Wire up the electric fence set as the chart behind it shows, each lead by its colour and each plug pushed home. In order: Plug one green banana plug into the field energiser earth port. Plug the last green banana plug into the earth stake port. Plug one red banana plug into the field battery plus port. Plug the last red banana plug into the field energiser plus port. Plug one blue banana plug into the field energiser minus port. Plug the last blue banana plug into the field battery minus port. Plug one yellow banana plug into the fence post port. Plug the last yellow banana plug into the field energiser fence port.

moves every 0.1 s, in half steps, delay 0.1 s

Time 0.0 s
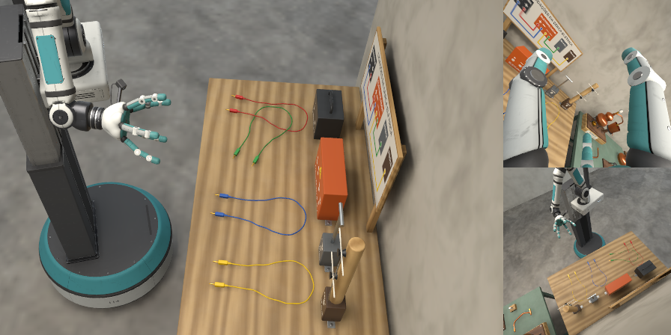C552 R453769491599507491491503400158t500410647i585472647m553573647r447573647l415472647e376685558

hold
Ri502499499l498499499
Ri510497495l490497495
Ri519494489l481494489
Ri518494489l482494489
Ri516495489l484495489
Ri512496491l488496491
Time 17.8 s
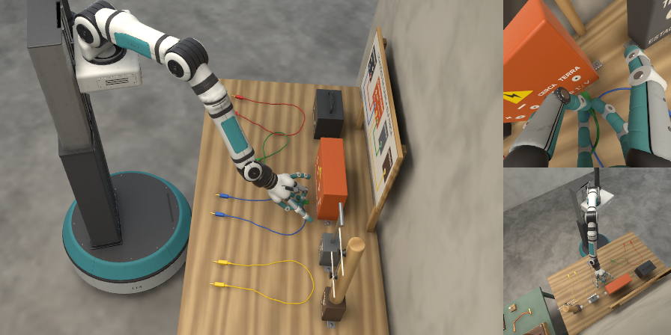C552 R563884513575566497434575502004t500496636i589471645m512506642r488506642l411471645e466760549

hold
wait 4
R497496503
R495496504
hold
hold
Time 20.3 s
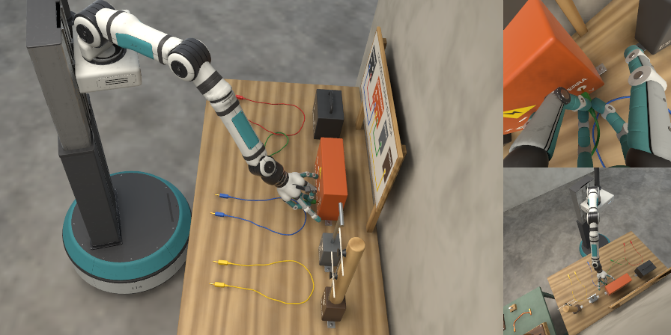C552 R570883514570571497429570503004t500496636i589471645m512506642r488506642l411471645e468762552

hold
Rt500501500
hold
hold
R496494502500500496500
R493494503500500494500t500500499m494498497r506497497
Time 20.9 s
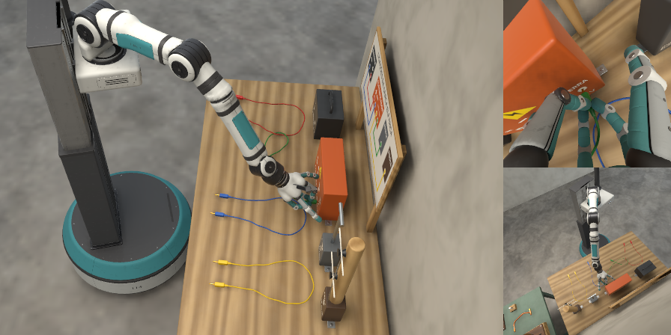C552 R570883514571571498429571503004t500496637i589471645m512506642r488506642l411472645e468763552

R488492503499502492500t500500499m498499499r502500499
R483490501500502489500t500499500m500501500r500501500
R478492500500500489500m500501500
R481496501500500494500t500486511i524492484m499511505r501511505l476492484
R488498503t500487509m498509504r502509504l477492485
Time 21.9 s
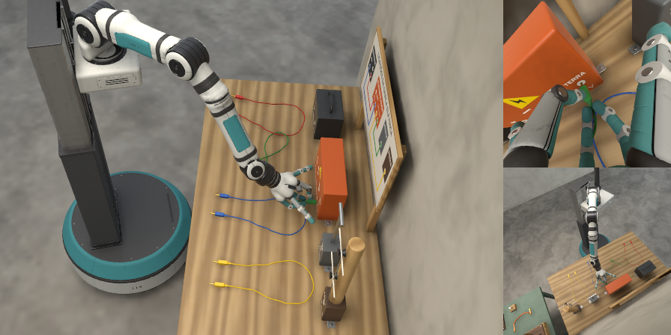C552 R566882514576565497435576503019t500482646i612463630m510514646r489514646l388464630e467760550

Rt500505500m498497500r502497500
Rt500505500m497496500r503497500
Rt500502499m499499499r501499499
Rt500506497i499500501m496495497r504495497l502501502
Rt500512493i496501504m493491494r508490494l506502505
R500498500t500515491i493502506m491488492r510488492
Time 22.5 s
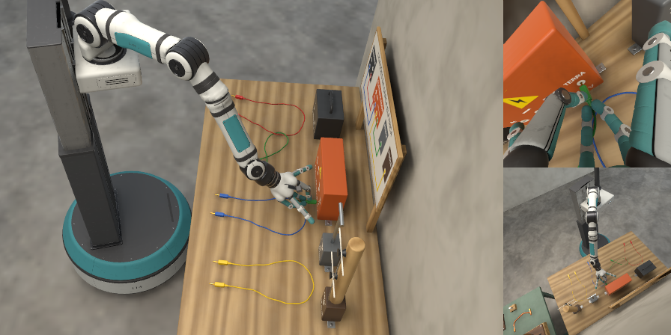C552 R565882514576565497435576503012t500488646i612463630m509511646r490512646l388464630e467760550

R506496500i493503506l506502505
R512494502t500505496i494502505l506502505
R516492502i494502505l506502505
R518490501t500504497i494502504l506502504
R520486500l507502504
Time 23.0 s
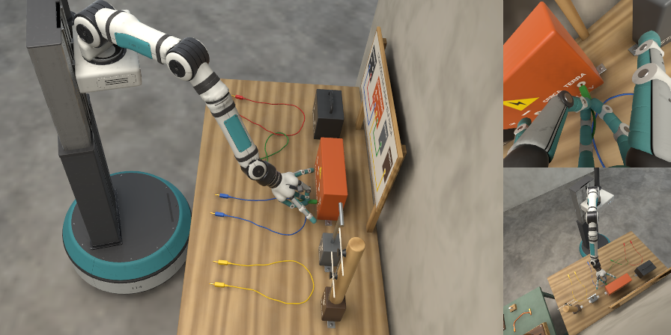C552 R567882514576565497435576503000t500497640i604466637m509506644r492507644l397467637e467761550

R523484499i497501502l507502504
R528482499i495501503l507502504
R530480500i495502503l507502504
R532480500t500502499i497501502l506502503
R530484500t500497502i498501501m493492495r506492495l503501501
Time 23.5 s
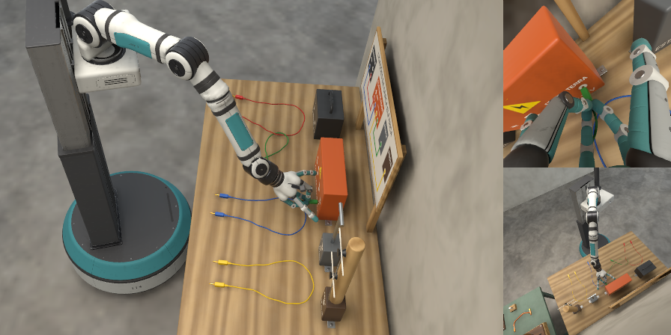C552 R568881514575566497434575503003t500500639i596469642m509511646r492511646l407470643e467760551

R524490501t500493505i500500499m496494497r504494497l498499499
R515496500t500492505i503499497m497494497r503494497l492497496
R505504502i506498496l490497495
R496506502t500497502i507498496m497494497r503495497l492497495
R496504502t500495502i508497495m498498499r501498499l491497493
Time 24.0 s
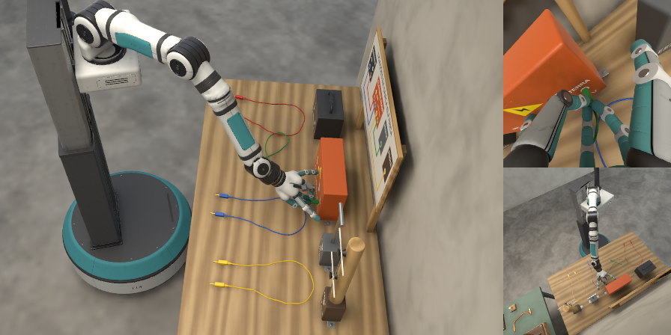C552 R569881514575566497434575503009t500493643i597469641m509512647r491512646l403469641e468761551

R494500502t500491502i511496492m500502500r499503500l489496492
R494500502t500489502i511496491m502505501r498506501l489496491
R494500502m502506501l492497493
Rm502506501r498505501l496499496
Rr499502501
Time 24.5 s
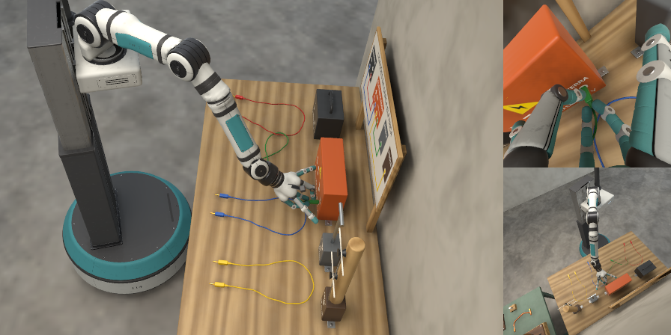C552 R568882514576565497435576503019t500482646i611464631m511513646r490514646l389464631e468761551

Rm500501500
Rm500499500r500499500
R492494501t500496501m502502500r498502500
R484490502498496501500t500493501m504505500r496505500
R466480506497490503500t500492500m505506500r495507500
R444472510496482506500
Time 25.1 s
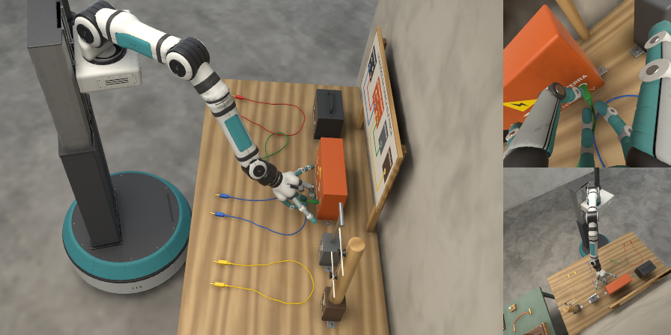C552 R566881514576565497435576502029t500477647i612463629m513518647r487518647l387463629e467760550

R429468517492474508500r498503500
R425468523490468506500
R429474527492464506500
R436480529491462504500
R443482530493462503500
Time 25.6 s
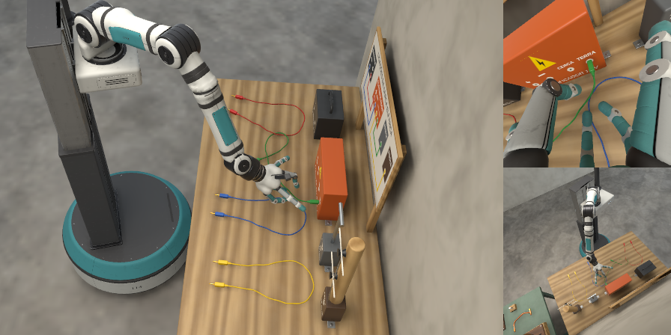C552 R549874519572569510433572480040t500472647i612463629m517522647r484523647l387463629e461745546

R448484530492462501500
R450488531492460501500
R454488530494460500500
R457490531494460500500
R460492529494462500500
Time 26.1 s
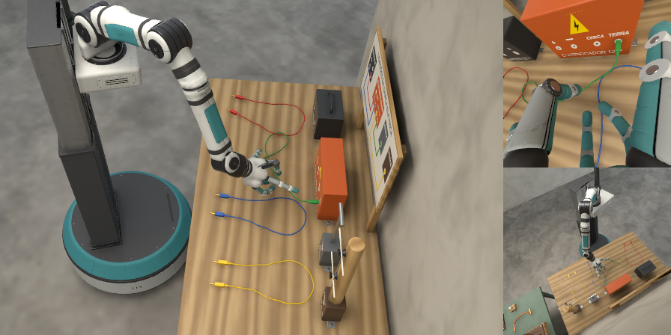C552 R535871527564571529445569452040t500472647i612463629m517522647r484523647l387463629e456739544

R463492531494462500500
R466494532496460500500
R467494531496460500500
R469494530495462498500
R471494529495462498500
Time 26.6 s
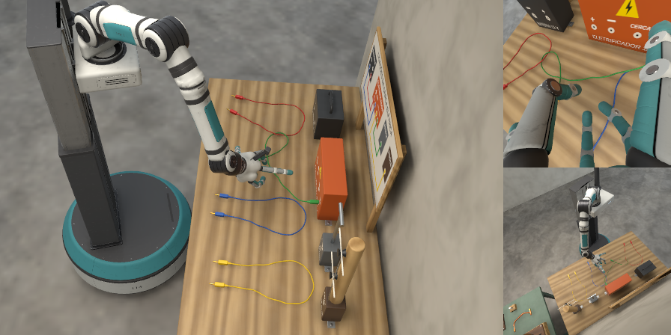C552 R526870535550573546467565432040t500472647i612463629m517522647r484523647l387463629e454737543

R471496529494462500500
R473496529494462500500
R476496530496460500500
R477496529496460502500
R477496529496462502500
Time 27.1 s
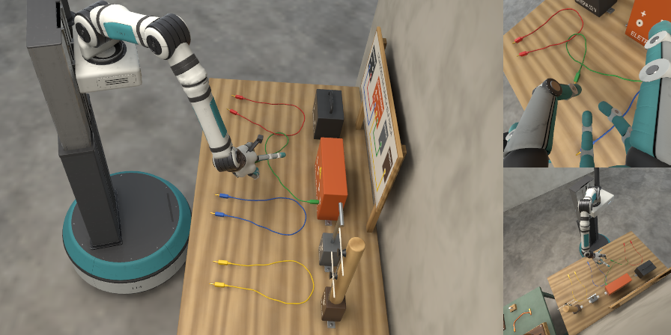C552 R518869543532576557495561421040t500472647i612463629m517522647r484523647l387463629e455736545

R478498531496462502500
R480498530496462502500
R479498528496462502500
R480498530496460502500
R482498529497460503500
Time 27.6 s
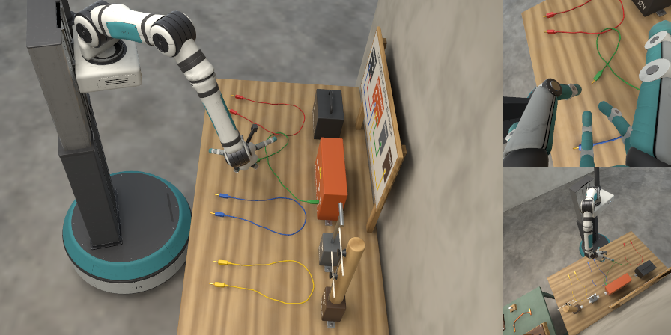C552 R512869551509578562523559422040t500472647i612463629m517522647r484523647l387463629e459737549

R482498529497462503500
R482500529497462503500
R484500530498462505500
R484500530496462506500
R484498528496462506500
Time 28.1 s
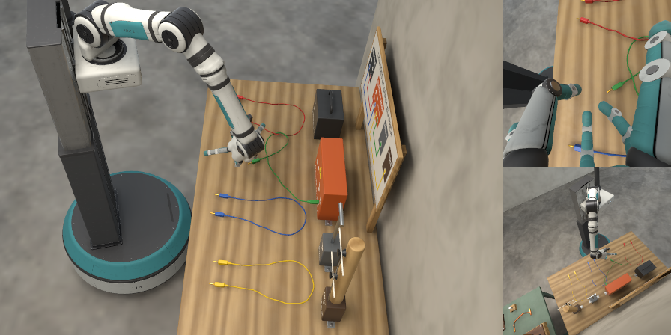C552 R507869558484580558548558434040t500472647i612463629m517522647r484523647l387463629e464738555

R484498530498462505500
R486500530498462505500
R486500530496462506500
R486502530497462508500
R487502531497462508500
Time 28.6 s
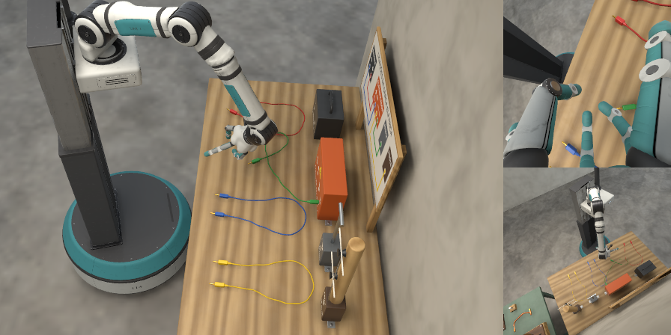C552 R502870566461580546566559453040t500472647i612463629m517522647r484523647l387463629e469739564

R487502531497462508500
R487500531498462510500
R487502531498462510500
R488502533498462510500
R488504533498464510500
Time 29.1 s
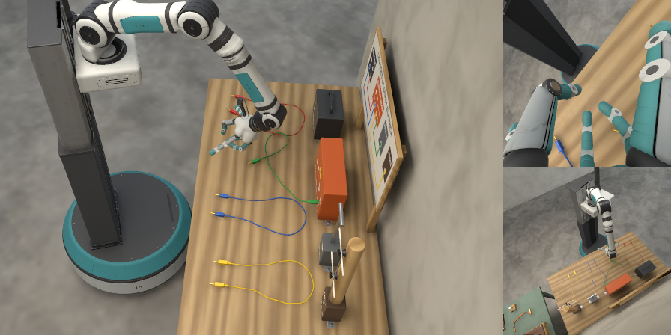C552 R499870573442577526574564477040t500472647i612463629m517522647r484523647l387463629e474742575

R489504535498464510500
R489504535496462510500
R487504538496462510500
R487506542496464510500
R486510556498466510500
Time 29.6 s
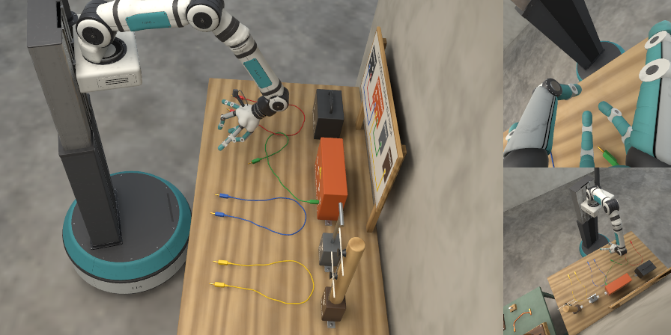C552 R496872582430571500571570501040t500472647i612463629m517522647r484523647l387463629e478746589

R484514576499468509500
R485520584499472507500
R489522574499478503500
R496520547500486500500
R498514520501494502500
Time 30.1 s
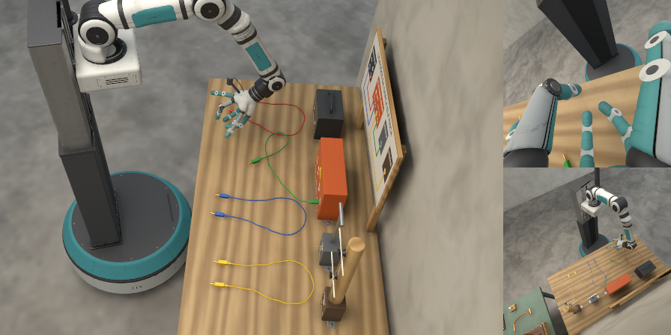C552 R492876600428566479563575518040t500472647i612463629m517522647r484523647l387463629e480751608

R498508505
R500502500502500499500
hold
hold
R497498499
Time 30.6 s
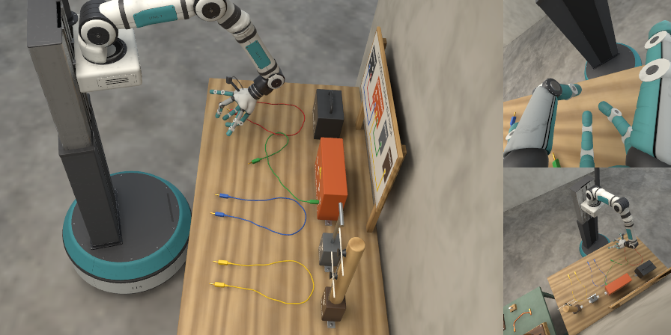C552 R492879603428566477562576520040t500472647i612463629m517522647r484523647l387463629e480753610

B502497500
B509490500
B518480500
B527469500
B533461500
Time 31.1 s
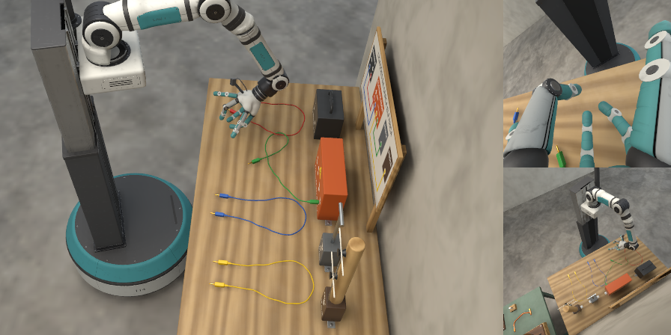C552 R498878599428566477563575520040t500472647i612463629m517522647r484523647l387463629e485753607

B538456500
B540454499
B539455499
B535459500
B530466500
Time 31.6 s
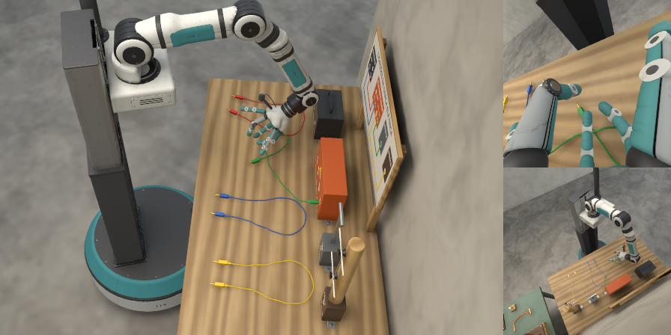C552 R525879580428565477562576520040t500472647i612463629m517522647r484523647l387463629e510753589

B522474500
B513484500
hold
hold
hold
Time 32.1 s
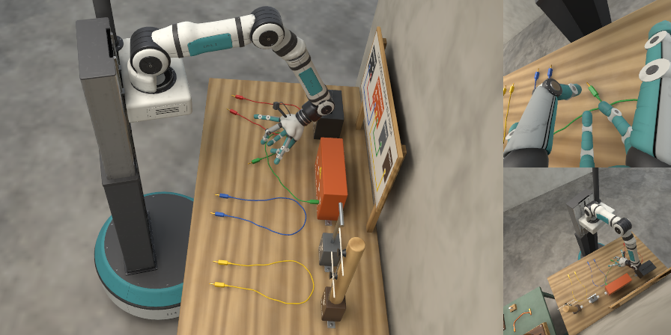C552 R535879572428566477562575520040t500472647i612463629m517522647r484523647l387463629e522753579

hold
hold
hold
hold
hold
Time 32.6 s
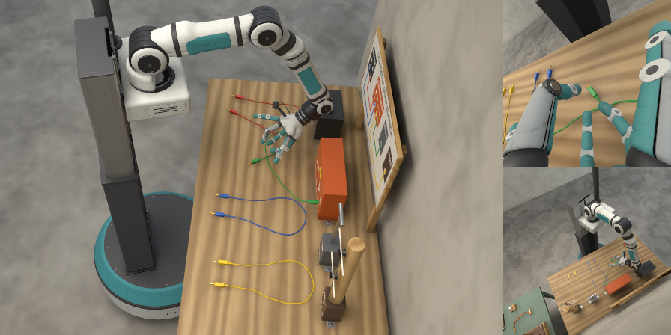C552 R534879573428566477562576520040t500472647i612463629m517522647r484523647l387463629e522753580

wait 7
R498500496
hold
hold
hold
R491506495503498492500
R481512491505494485500
